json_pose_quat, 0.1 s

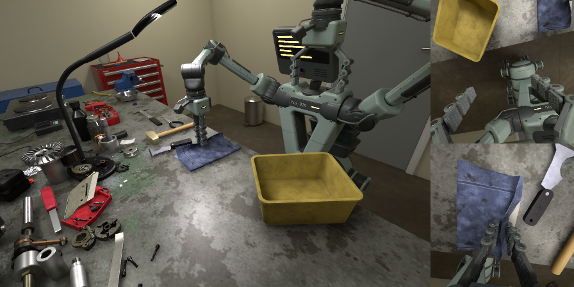R 569 -125 937, 0 0 -100, -5 -100 0, 16. L 369 174 1131, 0 0 -100, 0 -100 0, 116. Camera 928 491 1316, -49 -72 -49, -80 60 -8
{"right": {"position": [0.569, -0.125, 0.937], "rotation": [0.000, -1.000, 0.026, -0.001], "gripper": 0.016}, "left": {"position": [0.369, 0.174, 1.131], "rotation": [0.000, 1.000, 0.001, 0.000], "gripper": 0.116}}

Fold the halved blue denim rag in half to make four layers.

{"right": {"position": [0.569, -0.127, 0.938], "gripper": 0.028}}
